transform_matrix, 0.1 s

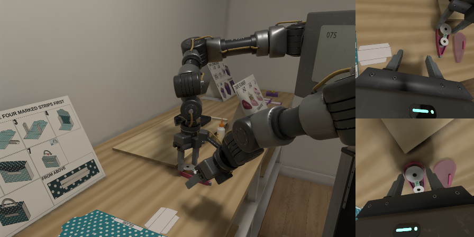R 481 -249 35, 1 0 -100, -92 -40 -1, 58. L 519 -72 77, 26 -60 -75, -92 -40 0, 60. Base. Camera 825 586 491, -32 -90 -30, -94 33 4
right matrix: 0.397 -0.918 0.011 0.481 -0.918 -0.397 0.000 -0.249 0.005 -0.010 -1.000 0.035; gripper: 0.058
left matrix: 0.305 -0.915 0.264 0.519 -0.688 -0.403 -0.604 -0.072 0.659 0.003 -0.752 0.077; gripper: 0.060
base: 0.000 0.000 0.000

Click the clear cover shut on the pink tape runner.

right matrix: 0.397 -0.918 0.011 0.465 -0.918 -0.397 0.000 -0.249 0.005 -0.010 -1.000 0.053
left matrix: 0.305 -0.915 0.264 0.519 -0.687 -0.403 -0.604 -0.072 0.659 0.003 -0.752 0.077
